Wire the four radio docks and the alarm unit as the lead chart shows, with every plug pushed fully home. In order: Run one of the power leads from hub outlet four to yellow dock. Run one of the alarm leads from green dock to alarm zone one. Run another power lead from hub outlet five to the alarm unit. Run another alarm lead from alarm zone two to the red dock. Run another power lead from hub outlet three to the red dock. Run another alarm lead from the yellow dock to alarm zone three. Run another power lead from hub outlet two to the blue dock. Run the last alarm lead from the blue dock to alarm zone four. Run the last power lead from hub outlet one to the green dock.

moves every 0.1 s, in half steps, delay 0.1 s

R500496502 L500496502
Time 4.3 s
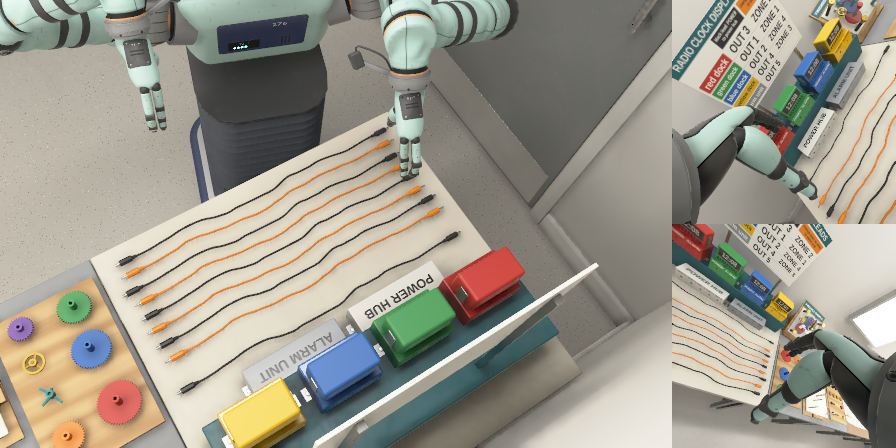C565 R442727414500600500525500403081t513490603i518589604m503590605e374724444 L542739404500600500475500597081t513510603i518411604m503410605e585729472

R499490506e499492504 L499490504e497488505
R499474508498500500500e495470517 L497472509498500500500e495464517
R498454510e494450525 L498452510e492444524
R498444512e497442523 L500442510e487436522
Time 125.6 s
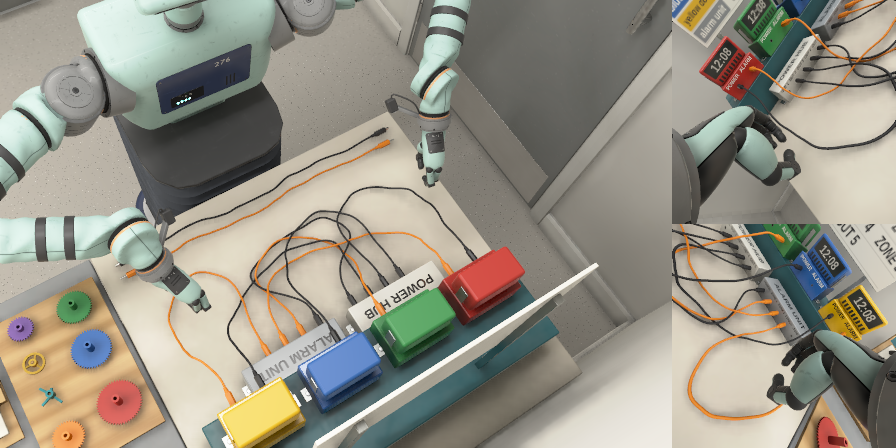C565 R450798352499600502573502432007t515525591i515553592m505536562e360739362 L566799426497600500467499595006t515474591i515447592m505464563e568727517

R456532475501534504500 L526528522506468499500
R464528479500528502500 L523524517504474499500
R473520484500522502500 L518518513502480500500
R480514491498516502500 L512512510502486498500
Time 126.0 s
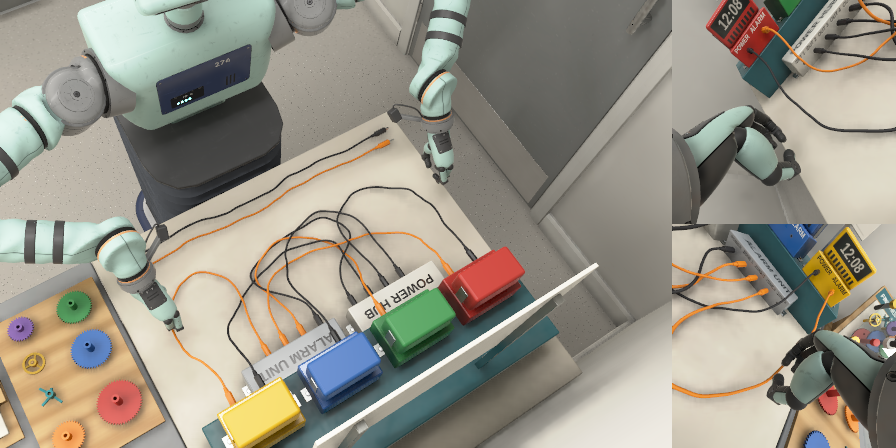C565 R442805347498600503556504418007t515525591i515553592m505536562e357740364 L572805430497600502449497586006t515474591i515447592m505464563e568728516

R487506496 L503506506502492498500
R496500499500502500500 L498500502
hold
hold
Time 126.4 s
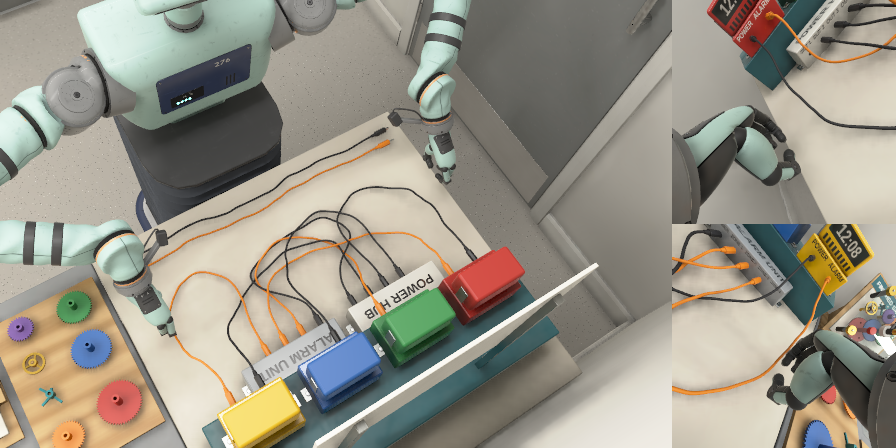C565 R441806346498600503553504416007t515525591i515553592m505536562e357740364 L572806431498600503446496584006t515474591i515447592m505464563e569729516

hold
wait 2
B491498500
B477495500
B463493499
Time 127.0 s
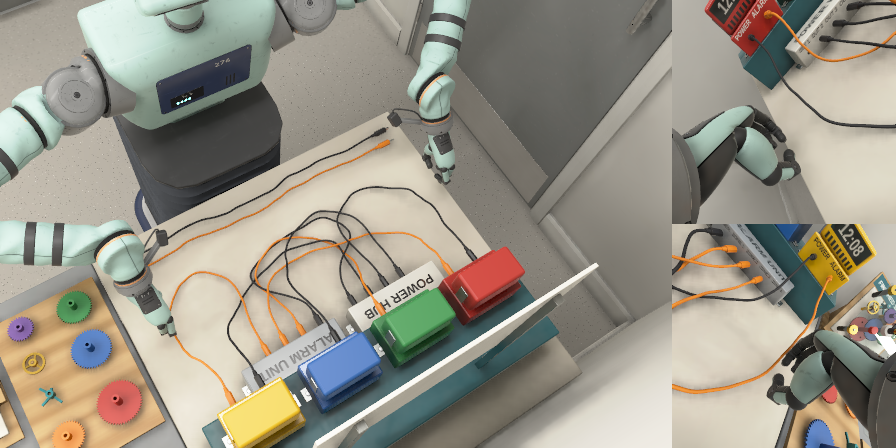C565 R439807348497600504553505416007t515525591i515553592m505536562e354740368 L570807433497600504446496584006t515474591i515447592m505464563e565728520

B453491499
B448490499
B451491499
B460493499
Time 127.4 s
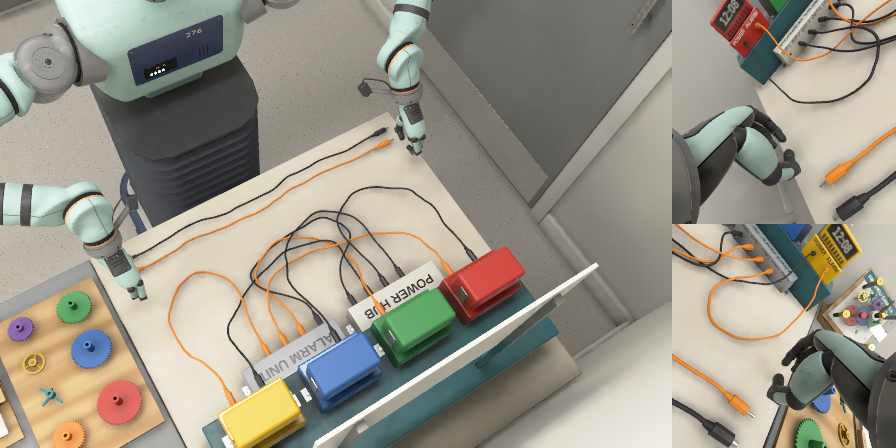C565 R422805367498600503553503415007t515525591i515553592m505536562e339740384 L553805451498600502446497584006t515474591i515447592m505464563e551728535

B473495500
R507502493
hold
hold
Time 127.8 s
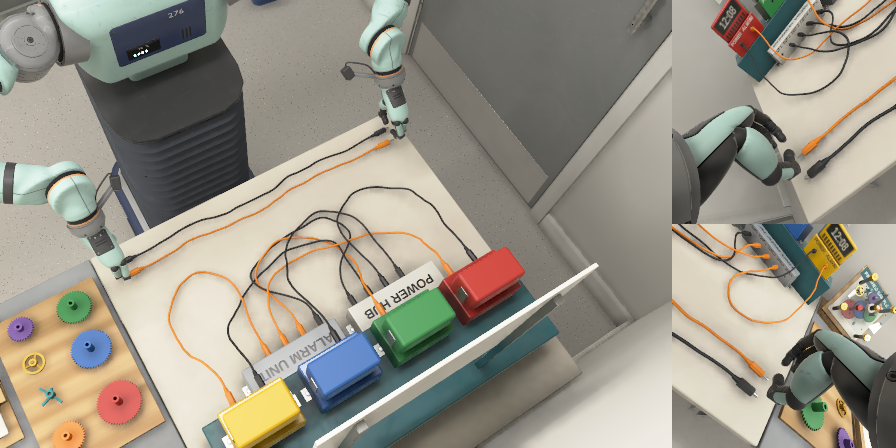C565 R418806371498600503553504415007t515525591i515553592m505536562e335740389 L550806455498600503446497584006t515474591i515447592m505464563e547729540

hold
hold
hold
hold
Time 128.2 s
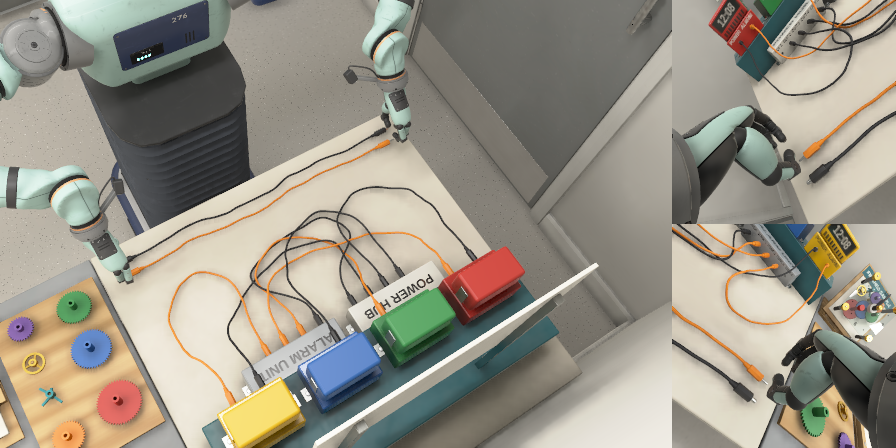C565 R418806371498600503553504415007t515525591i515553592m505536562e334740389 L550806455498600503446497584006t515474591i515447592m505464563e547728540

hold
hold
hold
hold
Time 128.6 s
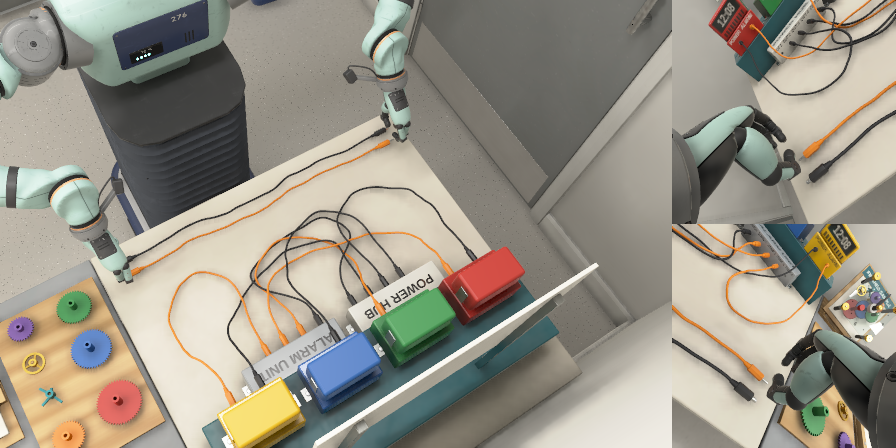C565 R419806371498600503553504415007t515525591i515553592m505536562e335740389 L550806455498600503446496584006t515474591i515447592m505464563e547729540

hold
hold
hold
R516512510 L484514490
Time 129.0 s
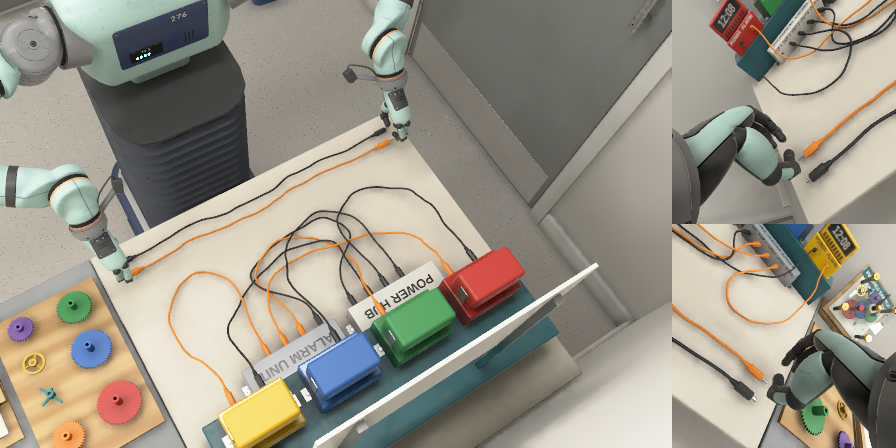C565 R418806371498600503553504415007t515525591i515553592m505536562e335740389 L550806455498600503446496584006t515474591i515447592m505464563e547729540

R531528517500502500500 L471530480500502500500
R533536517 L471540480
R524536512 L478542487
R511532508 L487534496
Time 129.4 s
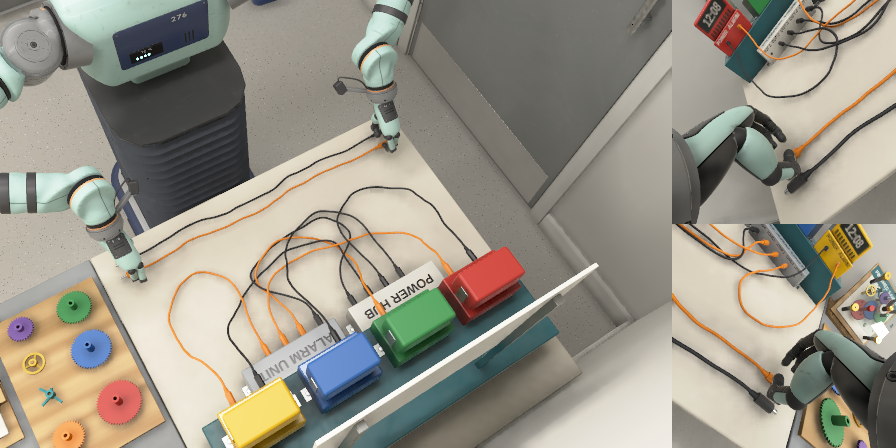C565 R425814374498600504552504415007t515525591i515553592m505536562e342748384 L545815451498600503447496585006t515474591i515447592m505464563e551735533

R503526506 L494526501
R500514500 L498512502
R503506493 L498502502
R505502491
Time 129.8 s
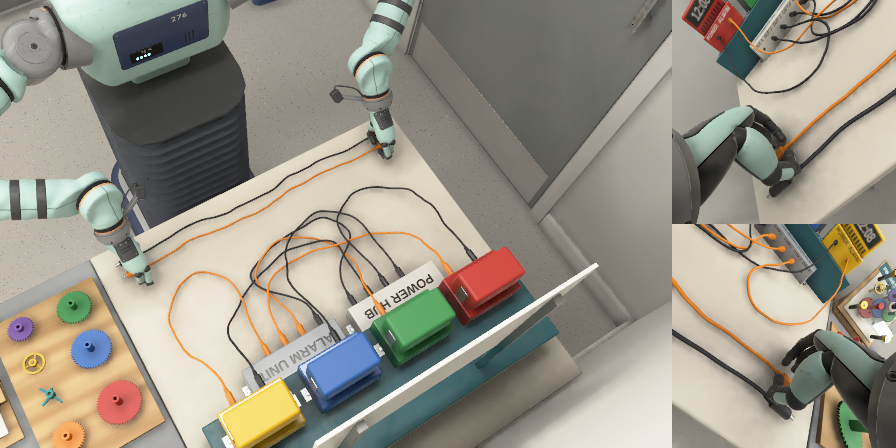C565 R426818373498600503552504415007t515525591i515553592m505536562e343751383 L544818451498600503447496585006t515474591i515447592m505464563e552737532

R503502493 L498498502500502500500
Rt500501500
R500498500
hold
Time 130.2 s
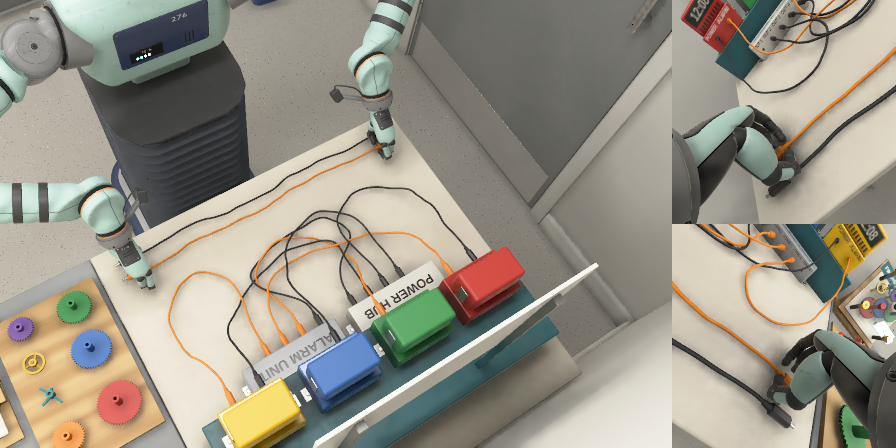C565 R427819372498600503552504415007t515526591i515553592m505536562e344752383 L544819451498600503448496585006t515474591i515447592m505464563e552737532

hold
hold
hold
Rt500501500i500498500 Lt500499500i500502500
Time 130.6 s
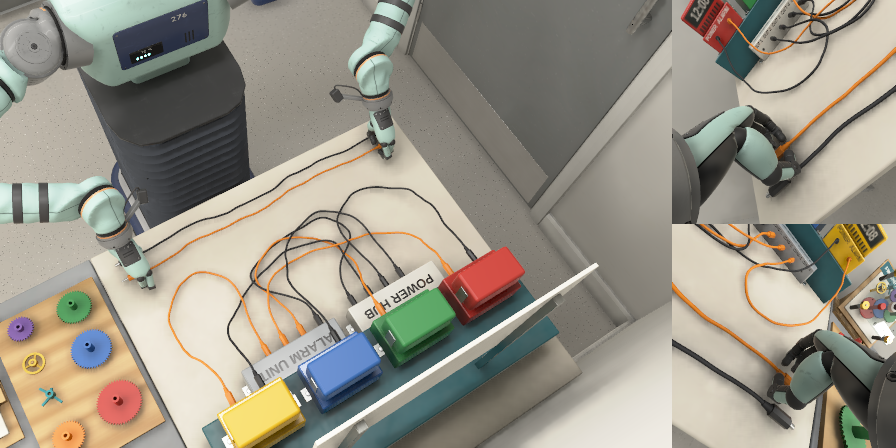C565 R427819372498600503552504415006t515526591i515553592m505536562e344752383 L544819451498600503448496585006t515474591i515447592m505464563e552737532

Rt500504500i501495500 Lt500496500i500505500
Li501505500
Ri501495500 Li501505500
Rt500503500i500495500 Lt500497500i501505500
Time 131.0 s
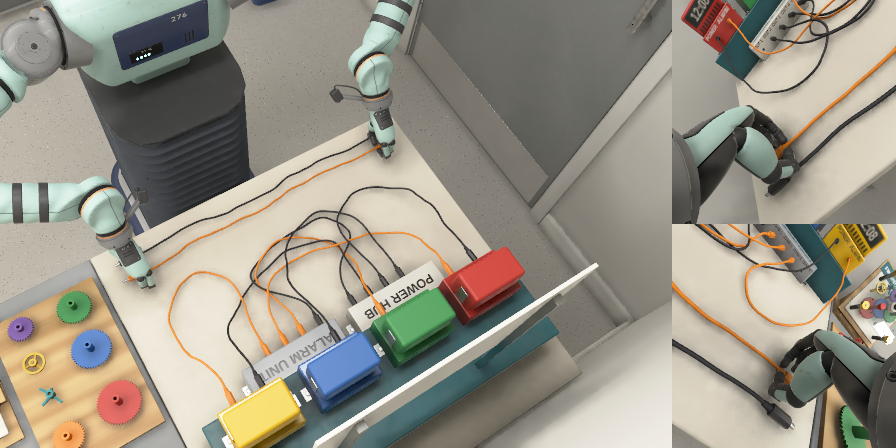C565 R427819372498600503552504415001t515529591i516548592m505536562e344752383 L544819451498600503448496585000t515471591i516452592m506464563e552737532

Ri500495500 Li500505500
Rt500499499 Lt500497500
Rt500506496i501493495m500500499 Lt501493496i502508495m500500499
Rt502516490i503485488m500500497 Lt502484490i503515489m500500497
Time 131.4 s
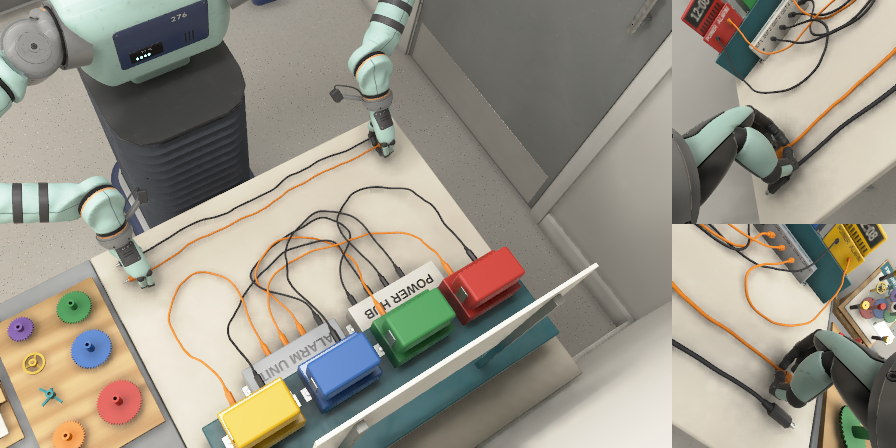C565 R427819372498600503552504415000t515530590i516544591m505536561e344752383 L544818451498600503448496585000t515469590i518456592m506464562e552737532

Rt503522485i505481483 Lt503478484i504520482
R500494502i505481485m500500497 L498494498i502519484m500500497
R507470505500492500500t503520487m500500497 L484474488500506500500t504480486m500500497
R517444507500480500500 L470452474500514500500i504520484
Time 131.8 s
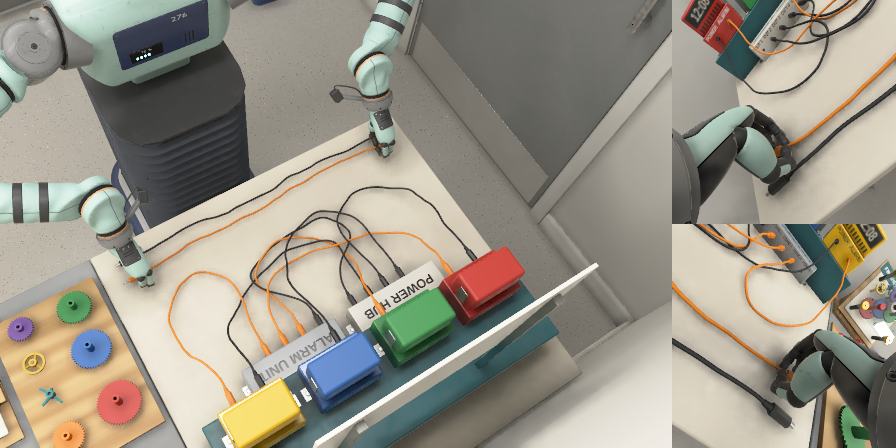C565 R428816373498600503555504416000t515532589i516544591m505537558e344751383 L543817450498600503449496586000t513467590i516456592m506464558e552737532

R519432505500468498500i505481484m500500497 L460436464498528500500t505480486m500500497
R514432502500456498500 L455430458498542500500i505520483
R510436498500450498500 L455434460498550500500
R508442497500448498500t504521486i505480484m500500498 L460440462498552500500t505479486m500500498
